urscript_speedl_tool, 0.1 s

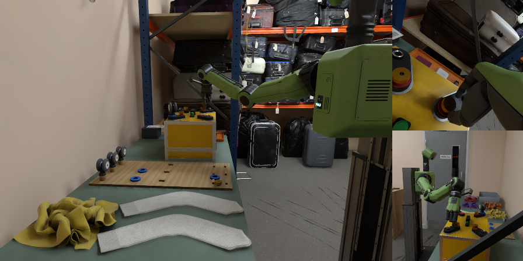R 51 154 1418, 2 100 -1, 9 0 100, 17, tips 15 24 124, 15 69 125, 7 44 74, -10 40 66. Base. Camera 391, 0 20 98, 100 0 0

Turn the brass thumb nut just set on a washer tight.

speedl(in_tool([0.036, -0.005, -0.018, 0.04, 0.14, -0.09]), a=5)
rq_move(211)
set_thumb([0.000, 0.000, 0.000])
set_index([0.000, 0.000, 0.000])
set_middle([0.000, 0.000, 0.000])
set_ring([0.000, 0.000, 0.000])
set_base([0.000, 0.000, 0.00])
